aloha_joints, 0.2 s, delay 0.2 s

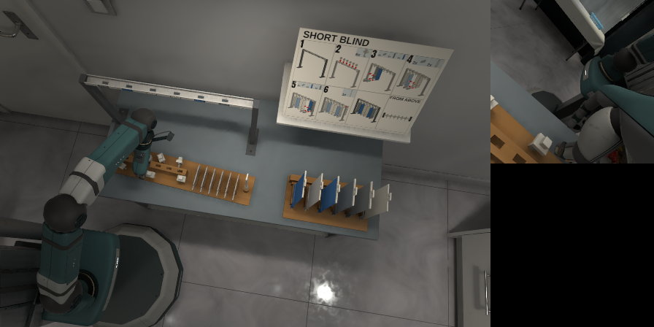R joints -73 38 76 103 168, 206 441 129, -13 1 -99, -13 -99 0, 15, tips 15 26 125, 15 68 126, 6 43 75. Torso joints 474. Base. Camera 592 179 1316, -2 27 -96, 99 13 1
[-1.267, 0.671, 1.329, 1.801, 2.930, 0.16, 0.015, 0.026, 0.125, 0.015, 0.068, 0.126, 0.006, 0.043, 0.075, 0.474, 0.000, 0.000, 0.000]

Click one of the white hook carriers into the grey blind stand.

[-1.267, 0.686, 1.343, 1.772, 2.929, 0.16, 0.016, 0.025, 0.125, 0.015, 0.069, 0.126, 0.006, 0.043, 0.075, 0.474, 0.000, 0.000, 0.000]
